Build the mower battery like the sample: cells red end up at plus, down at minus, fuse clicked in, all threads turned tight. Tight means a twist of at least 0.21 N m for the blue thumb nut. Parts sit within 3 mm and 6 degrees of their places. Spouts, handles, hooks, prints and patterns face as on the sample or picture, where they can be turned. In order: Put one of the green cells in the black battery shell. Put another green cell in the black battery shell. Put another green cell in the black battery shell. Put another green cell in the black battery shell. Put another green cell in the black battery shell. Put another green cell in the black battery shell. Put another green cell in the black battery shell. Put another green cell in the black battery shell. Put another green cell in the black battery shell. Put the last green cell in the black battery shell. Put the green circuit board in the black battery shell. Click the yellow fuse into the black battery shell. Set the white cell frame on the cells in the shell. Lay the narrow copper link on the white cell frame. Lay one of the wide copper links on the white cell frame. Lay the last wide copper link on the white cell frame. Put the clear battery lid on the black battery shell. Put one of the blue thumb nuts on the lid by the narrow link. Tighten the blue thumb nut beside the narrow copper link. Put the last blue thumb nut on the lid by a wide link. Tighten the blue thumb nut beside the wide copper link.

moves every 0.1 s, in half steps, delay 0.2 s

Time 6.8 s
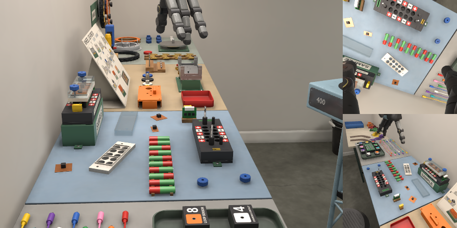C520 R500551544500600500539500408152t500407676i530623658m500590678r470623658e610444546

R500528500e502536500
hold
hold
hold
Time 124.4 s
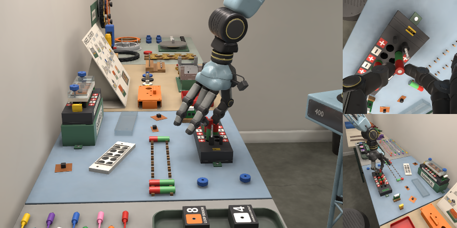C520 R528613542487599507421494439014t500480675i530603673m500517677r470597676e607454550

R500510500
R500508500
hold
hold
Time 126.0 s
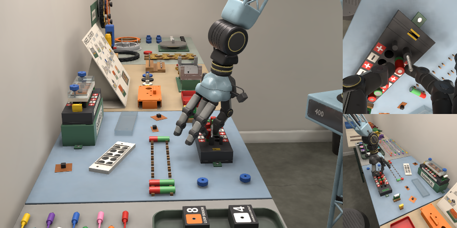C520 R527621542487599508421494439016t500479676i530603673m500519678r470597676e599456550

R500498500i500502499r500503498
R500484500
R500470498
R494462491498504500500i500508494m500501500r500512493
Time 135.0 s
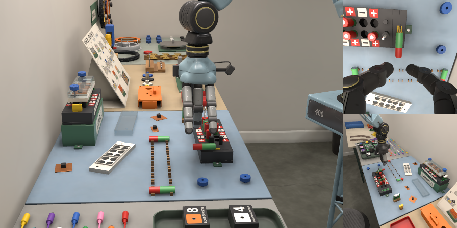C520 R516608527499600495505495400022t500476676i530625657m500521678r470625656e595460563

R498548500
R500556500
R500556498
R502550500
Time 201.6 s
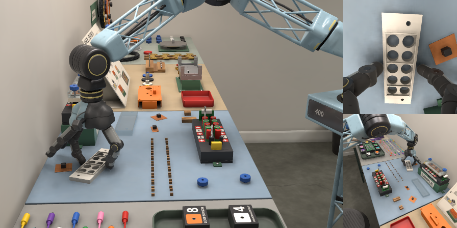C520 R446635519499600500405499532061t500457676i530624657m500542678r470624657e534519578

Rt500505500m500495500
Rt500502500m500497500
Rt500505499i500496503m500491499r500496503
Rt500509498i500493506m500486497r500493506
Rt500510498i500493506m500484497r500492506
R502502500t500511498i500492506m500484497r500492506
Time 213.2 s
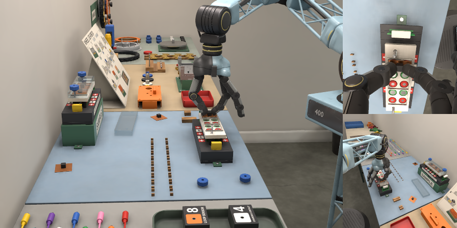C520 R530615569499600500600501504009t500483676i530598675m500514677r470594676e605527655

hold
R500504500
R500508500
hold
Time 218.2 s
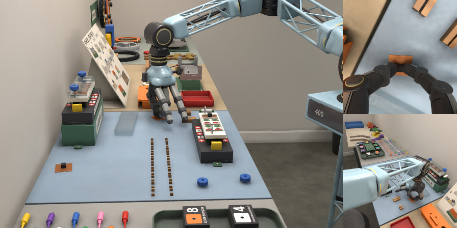C520 R488634615499600500553500415009t500483676i530621660m500515678r470621660e594536654

R519432475500476500500t500506498i500492506r500492505e518470496
R533416457500466500500i500492505r500492505e528460496
R545412438500458500500i500492505r500492505e529456493
R556424421500454500500i500492505r500492505e529458493
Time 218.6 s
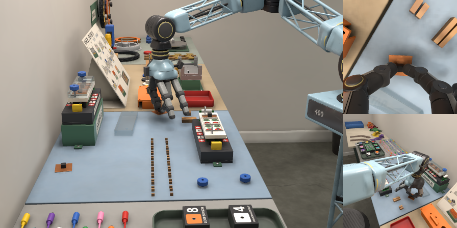C520 R490626613499600500560501420008t500483675i530612667m500515678r470611667e596532654

R564438413500452498500i500492505r500492504e525466494
R571454406500452498500r500492504e519474496
R574466401500452498500i500497501r500493504e516482496
R577480398500452498500e508490498
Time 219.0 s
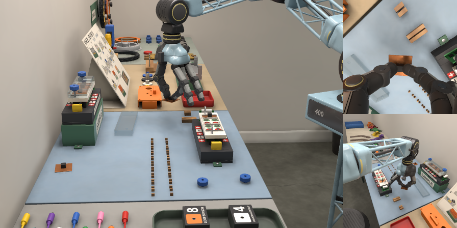C520 R501611599499600500582501442008t500483676i530603673m500515678r470602673e602524653

R577492396500452498500e497496497
R575506397498454498500i500497501e487502497
R572520401498454498500e479510497
R561532418498460498500i500496502r500499500e473518498
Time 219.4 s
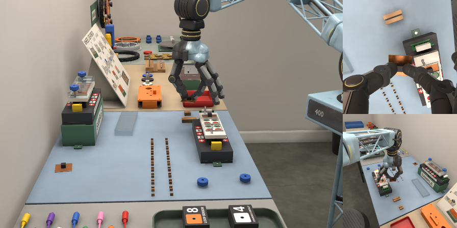C520 R516606579498600501596502472008t500483676i530599674m500515678r470596676e604521652

R547538436500468498500e469520499
R528534461498480498500
R514524478498490498500
R505512495
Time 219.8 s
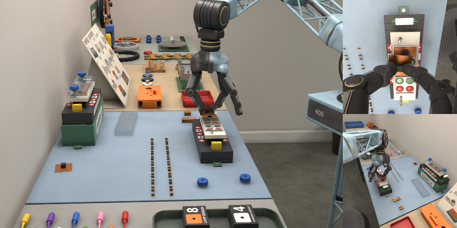C520 R528611562499600501600501499008t500483676i530596676m500515678r470594677e600523651

hold
hold
hold
R502504500
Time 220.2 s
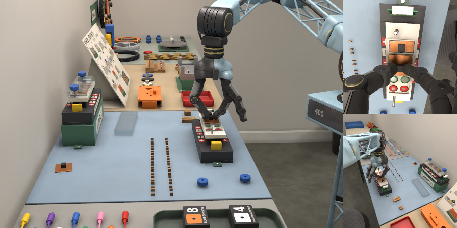C520 R530615560499600500600501504008t500483676i530595676m500515678r470594676e598525651

R504508499
hold
hold
R500500500
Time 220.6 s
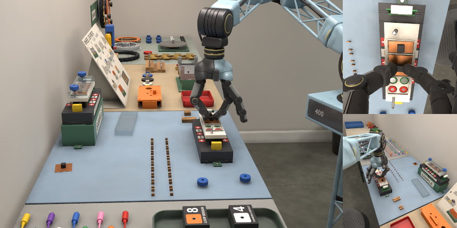C520 R530616559499600500600501504008t500483676i530595676m500515678r470594676e598525651

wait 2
R502500500t500503499m500496498
Rt500499500m500499500
Rm500501500
R502496500
R502480500t500499500m500501500
R500464498m500502500
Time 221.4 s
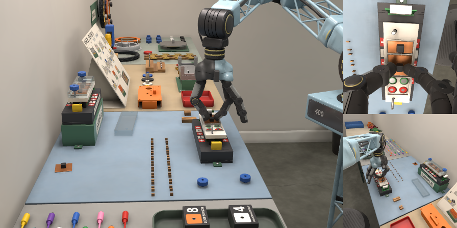C520 R530616559499600500600501504011t500482676i530595676m500516678r470594676e598525652

R484470493t500498500i500505497r500506497
R464488486i500517491r500516491e468498485
R432500473i500517491r500517491e435508474
R407500462t500498500i500516490m500501500r500516490e411510461
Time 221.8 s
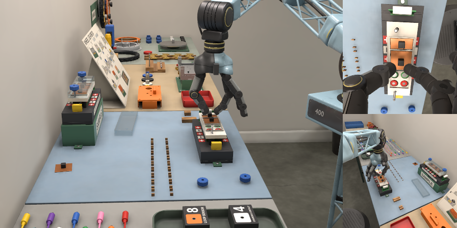C520 R529611559499600500600501504014t500481676i530597675m500518678r470597675e599522651

R389502456i500513491m500501500r500514491e398510450
R383504453i500511492r500513491e397514444
R380506452500506502500i500509492m500501500r500509493e400516439
R380508450500516502500r500504496e402514432
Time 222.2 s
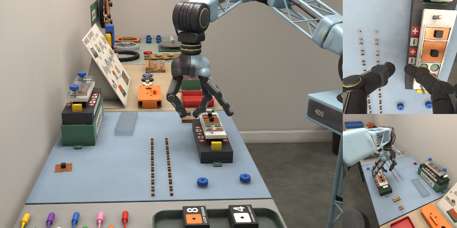C520 R510611551500600499600500504016t500479676i530617663m500518678r470618663e583524644

R380508450500534502500i500503497r500502498e410510428
R378510452500548502500i500503497r500504497e415506423
R378512452501562504500i500503497e420506420
R380512452501568504500i500503497r500503497e423508417
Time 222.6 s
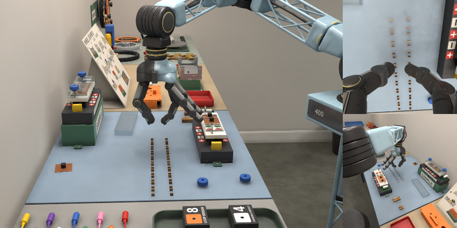C520 R486612541501600499599499488018t500479676i530620661m500519678r470621660e563527630

R380514452501570504500i500503497e425514413
R380516452501570504500i500503497e428518410
R378520452501572504500i500506495e429524404
R380520452501572504500e432528401
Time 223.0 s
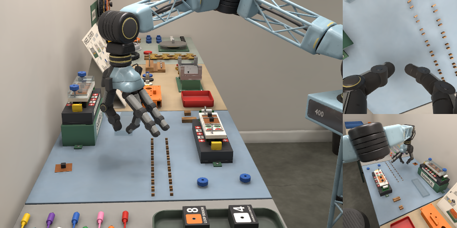C520 R462615532501600500584499446018t500479676i530618662m500519678r470625657e547529613

R381526454500570502500e435536396
R387532454500568502500e441544395
R401540461501562504500e449548405
R421542469501550504500
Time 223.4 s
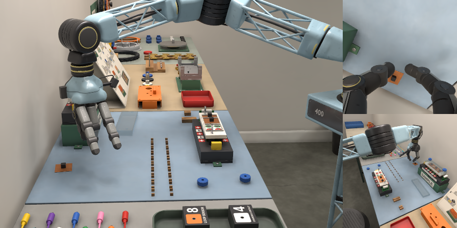C520 R438620522501600500549499413018t500479676i530624658m500519678r470625657e532536593

R451536483501532504500
R475526491501518504500
R492514500
hold
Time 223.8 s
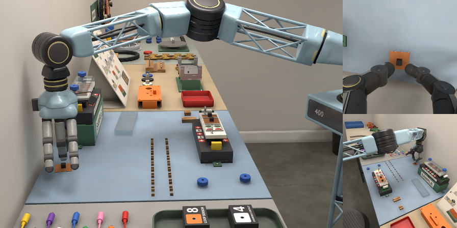C520 R425627517501600500520500402018t500479676i530624657m500519678r470625657e523545576

hold
hold
hold
R502506500
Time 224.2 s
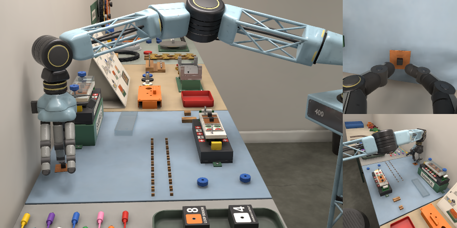C520 R424628517500600500518500402018t500479676i530624657m500519678r470625657e523545575

R502514500
R502522502
R500524502
R500522500
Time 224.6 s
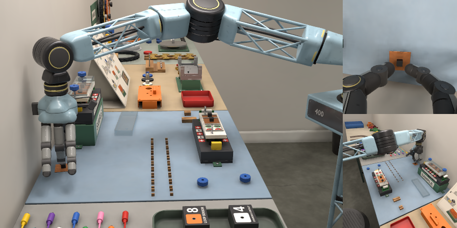C520 R424630517499600500518500402018t500479676i530624657m500519678r470625657e523546575

R500516500t500502500m500498500
Rt500505500m500495500
Rm500495500
R500500500t500500499m500495500
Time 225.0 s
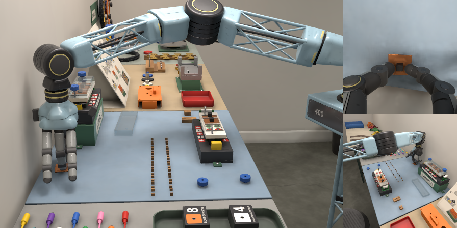C520 R424634517499600500518500402016t500479676i530624657m500519678r470625657e523548575

Rt500502499m500497499
Rt500504498i500498502m500493497r500496504
Rt500507498i500493506m500493496r500493506
R502492502500498500500t500506498i500490508m500493497r500493506
R509480502500494500500t500506498i500491507r500492506e505492511
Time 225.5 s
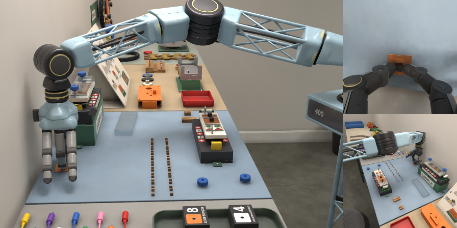C520 R424634517499600500518500402010t500481676i530624657m500515678r470624657e523548576

R522460505500480500500i500492506r500492506e512478524
R540444511500466500500i500492505r500492506e522462542
R566434520500452500500i500492505r500492505e536446566
R588434525500442500500i500492505r500492505e548442583
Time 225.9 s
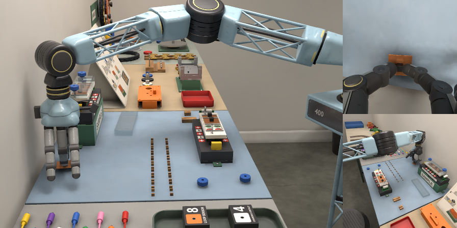C520 R426631517499600500524500403009t500483675i530614666m500514677r470615665e524546578

R603442530500434498500i500492505r500492505e556446590
R610452530500432498500i500492504r500492505e560454591
R616464531500432498500e562462590
R619470534500432498500e563470588
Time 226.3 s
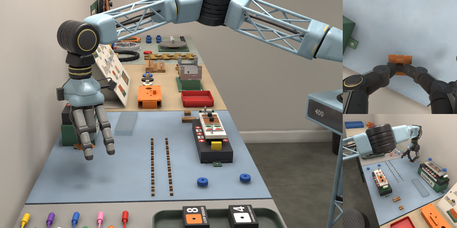C520 R442618522498600500559501419009t500483675i530604672m500514678r470605671e533534593

R621476534501432496500i500496502e564476584
R621482534501434496500e564484580
R620486532499436496500e565488577
R621488534499438496500e568492575
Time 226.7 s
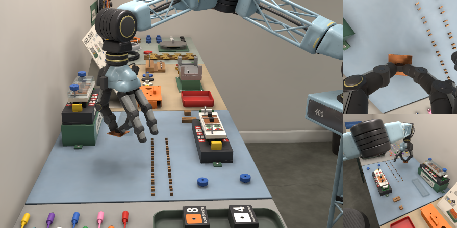C520 R465612528498600500589502455009t500483675i530598675m500514678r470600675e546527611

R621492534499450496500e569492570
R623496533502464498500e573492565
R623498533500480498500e576488563
R623502533500490498500e579488558
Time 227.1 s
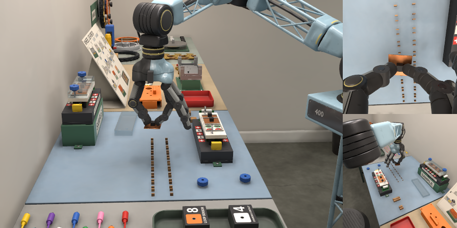C520 R489609535498600500600502495009t500483675i530595676m500514678r470600675e560525626

R621506534e580488553
R616512533e577492548
R599516529e567496540
R577522521e550502530
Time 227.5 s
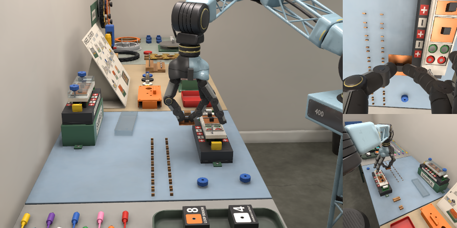C520 R513610542498600500600502505009t500483675i530595676m500514678r470600675e576522638

R548522514
R524516505
R509508502
hold
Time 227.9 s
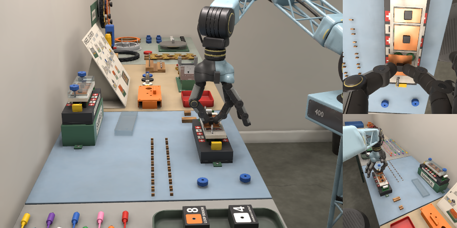C520 R529614546498600500600502504009t500483675i530595676m500514678r470600675e587521644

R500500500500500498500
hold
hold
R502500498504498499500
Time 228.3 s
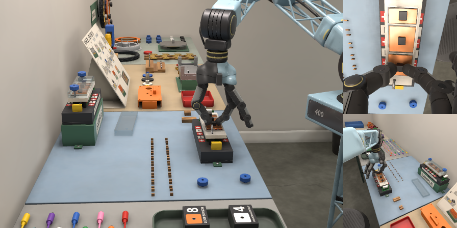C520 R531615546499600500600501504009t500483675i530595676m500514678r470600675e587522645

R501500496506496501500
R501500496
hold
hold
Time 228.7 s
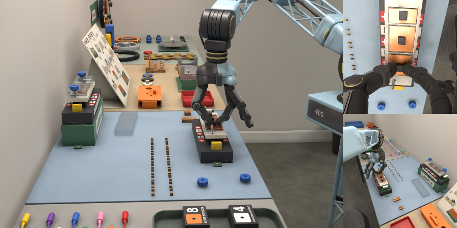C520 R531615546499600502600500506009t500483675i530595676m500514678r470600675e586521644

hold
hold
R500504500
R498508498
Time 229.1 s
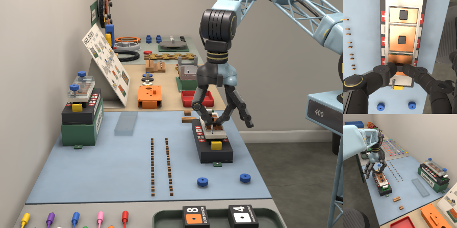C520 R531615546499600502600501506009t500483675i530595676m500514678r470600675e586520643

R500508498
hold
hold
hold
